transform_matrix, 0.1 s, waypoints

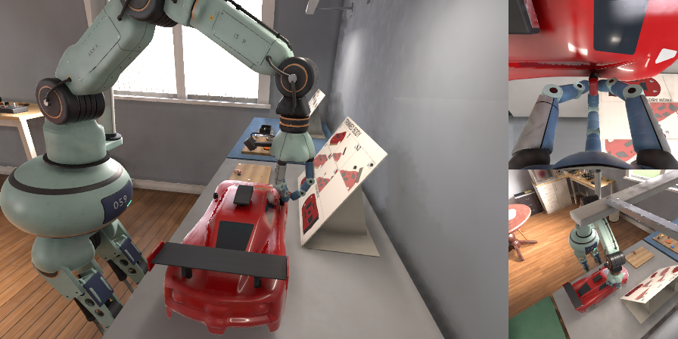R 582 -130 156, 2 0 -100, 50 86 1, 9, tips 0 -12 145, 12 7 144, -10 6 144. Base. Camera 559 -661 432, -10 92 -38, 99 13 4
matrix: -0.864 0.502 0.020 0.582 0.502 0.865 -0.004 -0.130 -0.019 0.007 -1.000 0.156; gripper: 0.009; thumb: 0.000 -0.012 0.145; index: 0.012 0.007 0.144; middle: -0.010 0.006 0.144
base: 0.000 0.000 0.000

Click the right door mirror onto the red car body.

matrix: -0.860 0.510 0.006 0.582 0.510 0.860 0.004 -0.130 -0.003 0.007 -1.000 0.145; gripper: 0.012; thumb: 0.000 0.009 0.131; index: -0.013 -0.011 0.125; middle: 0.014 -0.008 0.126
base: -0.001 0.000 0.001
